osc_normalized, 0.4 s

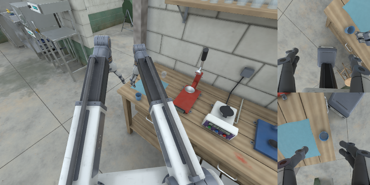R 679 -71 188, 0 1 -100, -57 82 1, 82, tips 0 -50 146, 12 49 147, -12 49 147. L 597 107 270, 0 0 -100, 0 -100 0, 126, tips 0 75 145, 12 -74 147, -12 -74 147. Camera 42 -8 748, 69 -7 -72, -10 -100 0

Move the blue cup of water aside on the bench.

[-0.005, -0.004, -0.019, 0.000, 0.000, 0.000, -0.31, 0.000, 0.000, 0.000, 0.000, 0.000, 0.000, 0.000, 0.000, 0.000, 0.002, 0.001, -0.028, 0.000, 0.000, 0.000, -1.00, 0.000, 0.000, 0.000, 0.000, 0.000, 0.000, 0.000, 0.000, 0.000]
